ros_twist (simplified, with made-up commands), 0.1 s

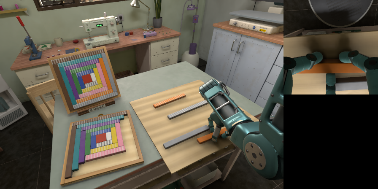R 210 -166 23, 0 0 -100, 77 63 0, 36, tips 0 -26 153, 23 13 152, -23 13 152. Base. Camera 73 330 583, 64 -48 -60, -64 -76 -7

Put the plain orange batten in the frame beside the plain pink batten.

twist: {linear: {x: 0.000, y: 0.000, z: 0.000}, angular: {x: 0.00, y: 0.00, z: 0.00}}
gripper: {position: 0.028}
thumb: {thumb_x: 0.000, thumb_y: 0.025, thumb_z: 0.000}
index: {index_x: -0.012, index_y: -0.017, index_z: 0.000}
middle: {middle_x: 0.014, middle_y: -0.008, middle_z: 0.000}
cmd_vel: {linear: {x: 0.000, y: 0.000}, angular: {z: 0.00}}
